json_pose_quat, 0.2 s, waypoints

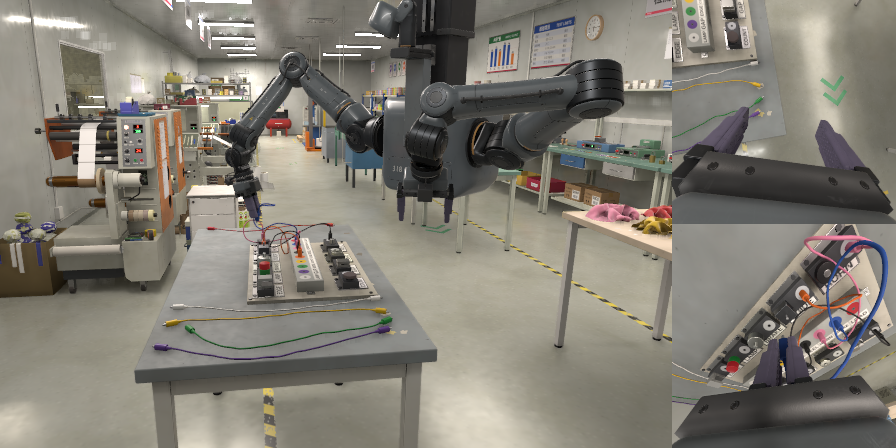R 243 -577 1007, -15 22 -96, -94 -32 8, 13. L 307 182 1141, -41 -28 -87, -57 82 0, 94. Base. Camera 1272 855 1408, -69 -69 -24, -71 71 1
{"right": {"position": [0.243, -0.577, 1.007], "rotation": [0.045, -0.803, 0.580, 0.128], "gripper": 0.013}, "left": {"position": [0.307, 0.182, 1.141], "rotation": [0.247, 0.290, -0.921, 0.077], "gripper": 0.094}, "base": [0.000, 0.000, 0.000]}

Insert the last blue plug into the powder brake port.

{"right": {"position": [0.254, -0.544, 0.997], "rotation": [0.098, -0.806, 0.555, 0.181], "gripper": 0.000}}
